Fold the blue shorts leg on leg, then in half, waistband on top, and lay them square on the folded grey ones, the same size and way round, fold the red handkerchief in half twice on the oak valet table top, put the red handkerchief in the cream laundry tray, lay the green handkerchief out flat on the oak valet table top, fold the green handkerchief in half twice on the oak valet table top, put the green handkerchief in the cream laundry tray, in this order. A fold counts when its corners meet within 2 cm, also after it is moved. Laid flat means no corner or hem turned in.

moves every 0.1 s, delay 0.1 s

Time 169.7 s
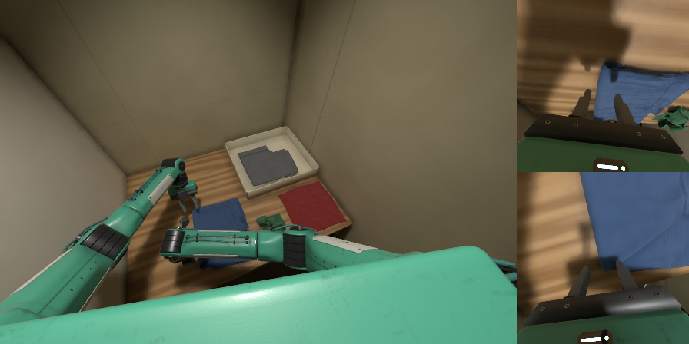C551 R440700303503600509595495530050e531636292 L425699354517590460595495530044e403624287 E491552

hold
R502498500
R503498500
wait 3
R501501499 L501500499
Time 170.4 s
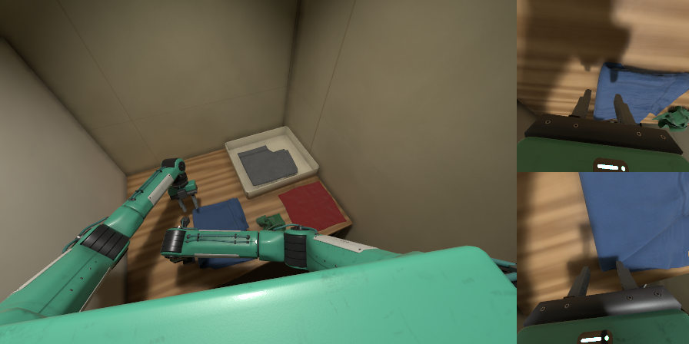C551 R441700303503600509595495530050e532636292 L425699354517590460595495530044e403624287 E491552

R501507499e499507500 L501507499e502506503
R501515499e499515501 L501514499e502514503
R501518499e500520501 L501518499e501519502
R501514500e500516501 L501513499e501515502
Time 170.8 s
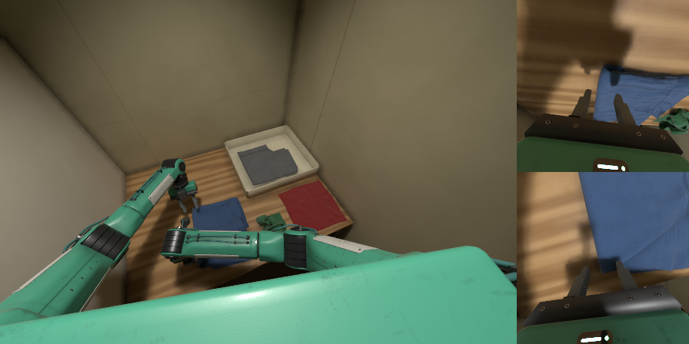C551 R441701303503600509595495530050e532637292 L425700354517590460595495530044e403625287 E491552

R501507499e500508501 L501506499e502508502
Le503501503
hold
hold
